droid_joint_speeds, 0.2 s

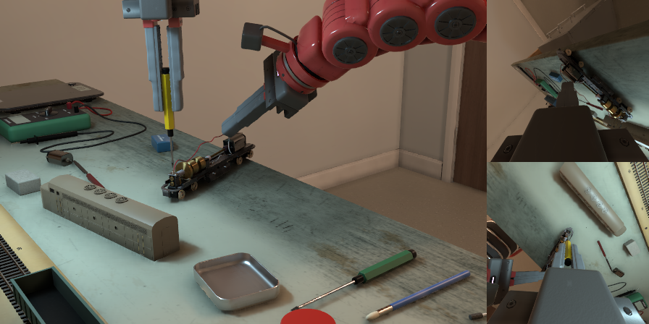R joints 48 29 -31 -3 -2 -26 -36, 655 -190 976, 0 0 -100, 77 -64 0, 10. L joints -42 6 10 19 51 -19 -172, 528 -247 909, 23 -75 -62, 45 65 -61, 0. Torso joints 830. Camera 991 447 1140, -54 -78 -32, -82 58 -3

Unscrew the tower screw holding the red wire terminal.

[-0.03, 0.00, 0.02, 0.00, -0.01, 0.01, 0.00, 0.99, 0.00, 0.00, 0.00, 0.00, 0.00, 0.00, 0.00, 1.00, 0.000]
